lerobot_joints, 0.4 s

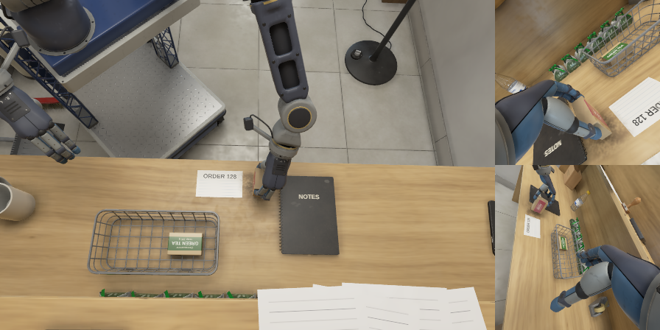R joints 14 1 -28 146 81 24 -116, 492 -288 1025, 0 0 -100, 100 0 0, 81, tips 13 -10 103, 18 89 104, 3 90 105, -11 90 102. L joints 2 62 12 78 52 31 -82, 803 -31 844, -18 -19 -97, -71 70 0, 50, tips 13 2 105, 20 -61 105, 5 -61 105, -9 -36 47. Torso joints 561. Camera 903 -210 1571, -20 25 -95, 70 72 4
{"right_j1.pos": 14.0, "right_j2.pos": 0.8, "right_j3.pos": -28.1, "right_j4.pos": 146.0, "right_j5.pos": 81.1, "right_j6.pos": 24.4, "right_j7.pos": -115.8, "right_grip.pos": 100, "right_thumb_x.pos": 12.5, "right_thumb_y.pos": -10.3, "right_thumb_z.pos": 103.3, "right_index_x.pos": 17.8, "right_index_y.pos": 89.0, "right_index_z.pos": 104.3, "right_middle_x.pos": 3.3, "right_middle_y.pos": 89.6, "right_middle_z.pos": 105.3, "right_ring_x.pos": -10.6, "right_ring_y.pos": 89.9, "right_ring_z.pos": 102.2, "left_j1.pos": 2.1, "left_j2.pos": 62.0, "left_j3.pos": 11.7, "left_j4.pos": 77.8, "left_j5.pos": 52.1, "left_j6.pos": 31.1, "left_j7.pos": -81.5, "left_grip.pos": 62, "left_thumb_x.pos": 12.9, "left_thumb_y.pos": 1.6, "left_thumb_z.pos": 105.3, "left_index_x.pos": 20.1, "left_index_y.pos": -60.8, "left_index_z.pos": 105.3, "left_middle_x.pos": 5.4, "left_middle_y.pos": -61.3, "left_middle_z.pos": 105.5, "left_ring_x.pos": -8.7, "left_ring_y.pos": -36.0, "left_ring_z.pos": 46.7, "t1.pos": 560.8}

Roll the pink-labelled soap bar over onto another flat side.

{"right_j1.pos": 14.0, "right_j2.pos": 0.8, "right_j3.pos": -28.1, "right_j4.pos": 146.0, "right_j5.pos": 81.1, "right_j6.pos": 24.4, "right_j7.pos": -115.9, "right_grip.pos": 100, "right_thumb_x.pos": 12.5, "right_thumb_y.pos": -10.3, "right_thumb_z.pos": 103.3, "right_index_x.pos": 17.8, "right_index_y.pos": 89.0, "right_index_z.pos": 104.3, "right_middle_x.pos": 3.3, "right_middle_y.pos": 89.6, "right_middle_z.pos": 105.3, "right_ring_x.pos": -10.6, "right_ring_y.pos": 89.9, "right_ring_z.pos": 102.2, "left_j1.pos": 2.6, "left_j2.pos": 64.7, "left_j3.pos": 13.4, "left_j4.pos": 76.5, "left_j5.pos": 53.1, "left_j6.pos": 28.7, "left_j7.pos": -83.7, "left_grip.pos": 44, "left_thumb_x.pos": 13.9, "left_thumb_y.pos": -26.5, "left_thumb_z.pos": 105.3, "left_index_x.pos": 18.1, "left_index_y.pos": -43.8, "left_index_z.pos": 101.3, "left_middle_x.pos": 4.7, "left_middle_y.pos": -44.6, "left_middle_z.pos": 99.3, "left_ring_x.pos": -8.7, "left_ring_y.pos": -36.0, "left_ring_z.pos": 46.6, "t1.pos": 560.8}
